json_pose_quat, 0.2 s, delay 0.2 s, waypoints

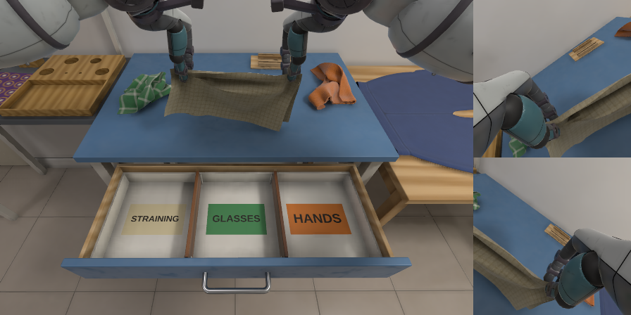R 739 -130 307, 2 -1 -100, 100 6 2, 0, tips 21 49 151, 31 65 154, 6 63 153. L 740 125 308, 0 0 -100, -100 6 0, 0, tips 22 -48 153, 29 -68 155, 5 -66 153. Base. Head 0 50. Camera 230 0 599, 64 0 -77, 0 -100 0
{"right": {"position": [0.739, -0.130, 0.307], "rotation": [0.009, 0.687, 0.727, 0.005], "gripper": 0.000, "thumb": [0.021, 0.049, 0.151], "index": [0.031, 0.065, 0.154], "middle": [0.006, 0.063, 0.153]}, "left": {"position": [0.740, 0.125, 0.308], "rotation": [0.001, -0.687, 0.727, -0.002], "gripper": 0.000, "thumb": [0.022, -0.048, 0.153], "index": [0.029, -0.068, 0.155], "middle": [0.005, -0.066, 0.153]}, "base": [0.000, 0.000, 0.000], "head": [-0.001, 0.874]}

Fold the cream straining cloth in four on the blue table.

{"right": {"position": [0.642, -0.128, 0.308], "rotation": [0.003, 0.690, 0.724, 0.001], "thumb": [0.023, 0.060, 0.147], "index": [0.030, 0.056, 0.150], "middle": [0.007, 0.062, 0.152]}, "left": {"position": [0.641, 0.128, 0.309], "rotation": [-0.002, -0.684, 0.730, 0.001], "thumb": [0.023, -0.064, 0.147], "index": [0.029, -0.058, 0.150], "middle": [0.006, -0.062, 0.151]}, "head": [-0.001, 0.873]}
